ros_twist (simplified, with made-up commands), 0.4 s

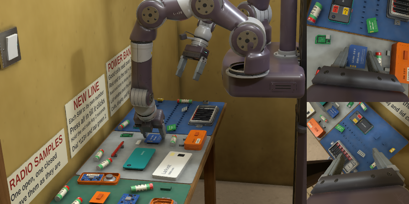R 322 -244 148, 30 46 -83, 82 -57 -1, 86. L 392 78 27, -1 -57 -82, -100 4 -1, 55. Base. Camera -24 1703 729, 23 -92 -33, -97 -23 -6

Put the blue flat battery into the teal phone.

right_twist: {linear: {x: 0.000, y: 0.000, z: 0.000}, angular: {x: 0.00, y: 0.00, z: 0.00}}
right_gripper: {position: 0.086}
left_twist: {linear: {x: -0.001, y: 0.000, z: 0.026}, angular: {x: 0.00, y: 0.00, z: 0.00}}
left_gripper: {position: 0.053}
cmd_vel: {linear: {x: 0.000, y: 0.000}, angular: {z: 0.000}}
